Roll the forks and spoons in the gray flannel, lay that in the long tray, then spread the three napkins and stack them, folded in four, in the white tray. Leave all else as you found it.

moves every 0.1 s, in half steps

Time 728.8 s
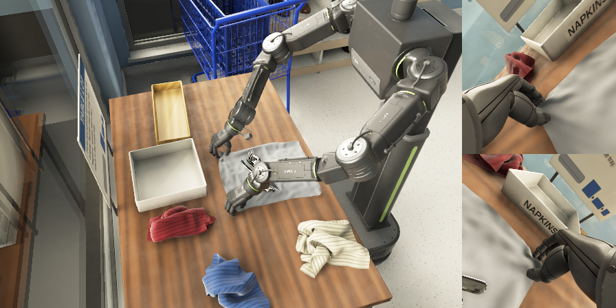C546 R483768504499600499405499470023t512516605i517551606m503553605r489553602l477555592e539695573 L497768442499600500598501520019t512480605i517449606m503448605r490447602l477445592e580685422

Rt500507500m500495500r500495500l500495500 Lt500493500m500505500r500505500l500505500
Rt500507500m500495500r500496500l500496500 Lt501493499r500504500l500505500
Rt501508499 Lt501491499m500503500
Rt501508499
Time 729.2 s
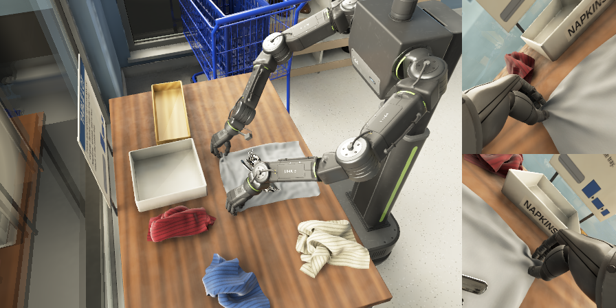C546 R483768504499600499405499470012t512522605i517547606m503547605r489548602l477549592e539695573 L497768442499600500598501520009t513474605i517453606m503452606r490452602l476451592e580685422

Rt501508499 Lt500493499
Rt500506500 Lt500491498i500507498m500503499r500504500l500504500
Rt500505500 Lt501483493i500512495m500506497r500508500l500508500
Rt500505500 Lt502482492i499513495m500506497r500508500
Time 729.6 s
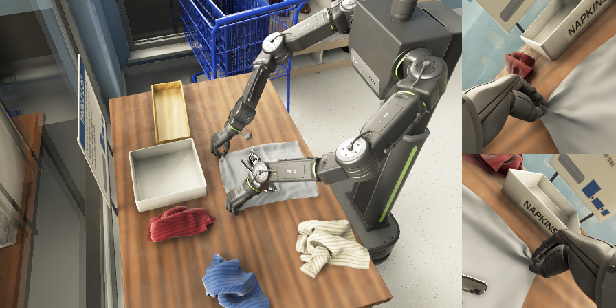C546 R483768504499600499405499470007t512527605i517547606m503547605r489547602l477549592e539695573 L497768442499600500598501520000t513467604i518456605m503455605r490456603l476455592e580685422

Rt501510497i500493498m500497499r500495500l500495500 Lt501488495i499509496m500504498
Rt502519493i500487496m500494498r500492500l500492500 Lt501491497i499508498m501503499
Rt502520492i499487495m500494498 Lt501493498i501506498
Rt502515494i499490496r500495500l501495500 Lt501495498r500501500
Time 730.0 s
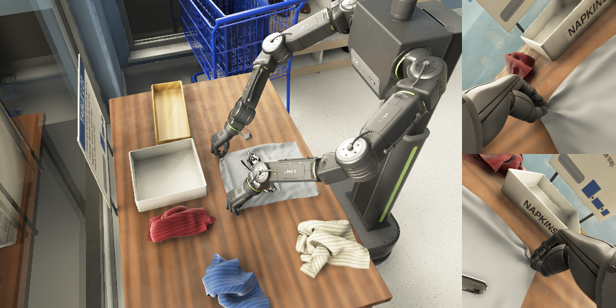C546 R483768504499600499405499470000t513532604i518544606m503544604r489540602l476542592e539695573 L497768442499600500598501520000t513468604i518457605m504456605r490461602l476459592e580685422

Rt501510496i499492497m500498499 Lt500495499i500504499m500502500l500501500
hold
Rt501509497i499493497 Lt500496499
R503500503t500506498i499495498m500499500 L504498501t500497499
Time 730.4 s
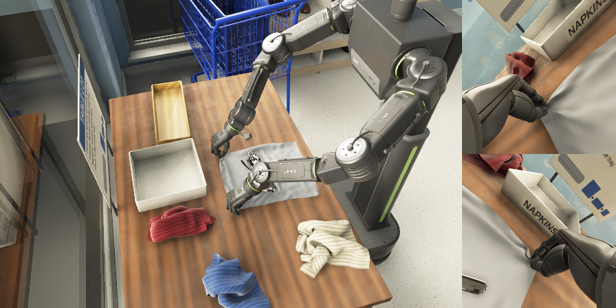C546 R483768504499600499405499470000t513532604i518544605m503543604r489539602l477540592e539695573 L497768442499600500598501520000t513469604i518457606m504456605r490462602l476460592e580685422

R505498504t500504499 L504496501
R505490504t500503499i500496499m501500500 L506488502t500498500i500503499
R508482502t500502500i500497499 L508480502
R509476503t500501500 L509474503t500498500m500501500
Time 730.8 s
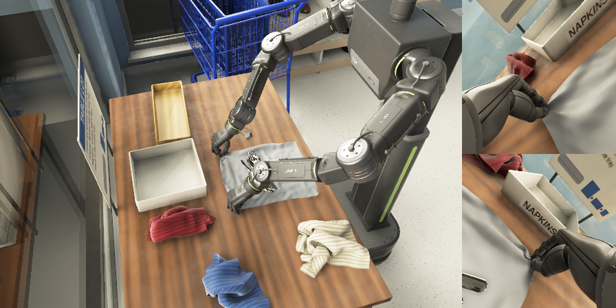C546 R483767504499600499405499470000t513531604i518543606m504544605r489539602l477540592e539695574 L498767442499600500598501520000t513470605i518458605m504456605r490462602l476460592e581684421

R511472504 L511472504
R513470504t500501500i499499500 L515472505
R513470504m499500501 L517470506
R513470504 L517470506
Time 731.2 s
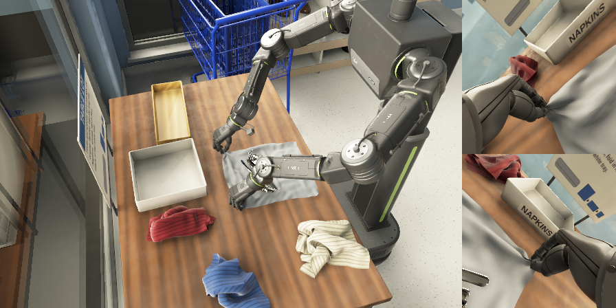C546 R485762505499600499405499470000t512531604i517543606m503544605r489539602l477540592e539693577 L500762443499600500598502520000t513470605i518458605m504457605r490462602l476460592e582682418

R513472504i500498499 L517472506
R513478504m500499500 L515478505e503484491
R509484505 L511484504
L508490502
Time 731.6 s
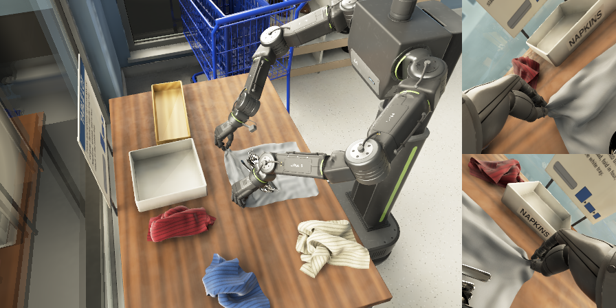C546 R487759505499600499405499470000t512531604i518543605m503543605r489539602l477540592e538692579 L502758444499600500598502520000t512470605i518458605m504457605r490462602l476460592e584679415

R504494501
hold
hold
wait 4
R506498502e496494499 L506496502
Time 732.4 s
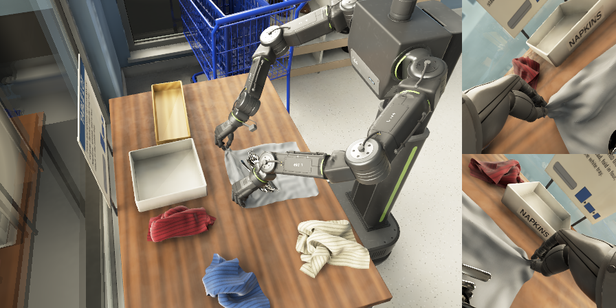C546 R487758505499600499405499470000t512531604i518543605m503543605r489539602l477540592e538691580 L502758444499600500598501520000t512470605i518458605m504457605r490462602l476460592e584679415

R508494502 L509494503
R515490505 L515488505
R520486509 L523484506
R528484509 L529480507
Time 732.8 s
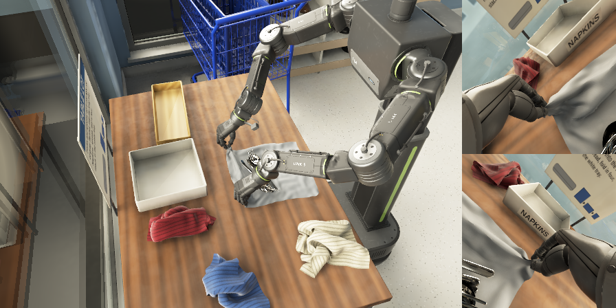C546 R489757506499600499405499470000t512531604i518543605m503543605r489539602l477540592e537690581 L505756444499600500598501520000t512470605i518458605m504457605r490462602l476460592e585678413

R532482511 L535478509
R535482509 L537478510
R536484512 L539482511
R541488511 L541488509
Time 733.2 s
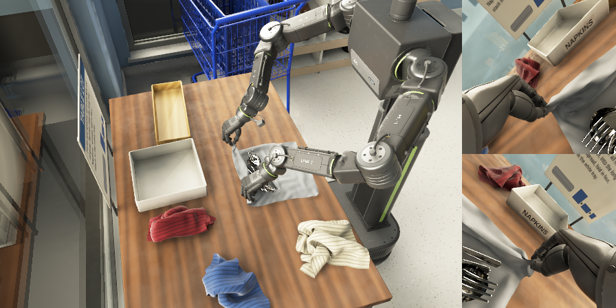C546 R495754507499600499405499470000t512531604i518543605m503543605r489539602l477540592e538690585 L510753446498600500598502520000t512470605i518458605m504457605r490462602l476460592e589677410

R542494512 L543492510
R542498512 L545496511e519496487
R542500512 L544500512e516496489
R542502514 L542504512m500501500
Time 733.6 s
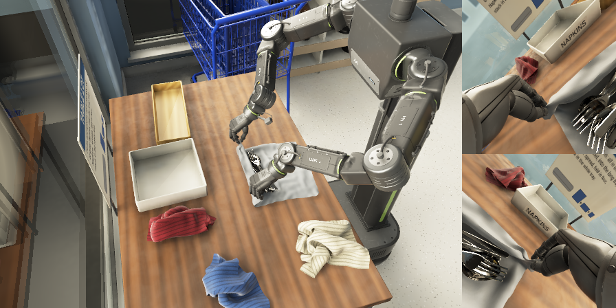C546 R501754509499600499405498470000t512531604i518543605m503543605r489539602l477540592e539691589 L518753447498600500598502520000t512470605i518458605m504457605r490462602l476460592e593676407

R541506511 L541508511
R539508511e505504510 L539510509
R537512510 L537514510
R535512509 L535514509
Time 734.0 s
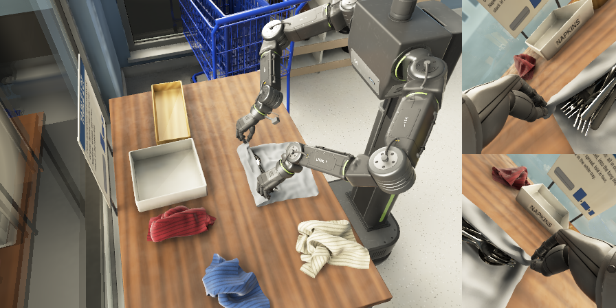C546 R508755510499600499405499470000t512531604i518543605m503543605r489539602l477540592e540692591 L524755449498600500598502520000t512470605i518459605m503457606r490462602l476460592e596677406

R535514509 L533516509
R532514511 L533516509
R530516510 L529516507
R527516509 L527518507
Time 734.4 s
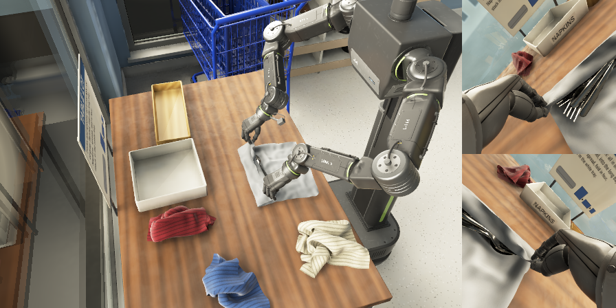C546 R513758512499600499405499470000t512531604i518543605m503543606r489539602l477540592e542694593 L529758450499600500598501520000t512470605i518459605m503457606r490462602l476460592e599679405

R523518507 L523518506
R522518505 L522516505
R517516506 L520514504
R513510504 L513510504
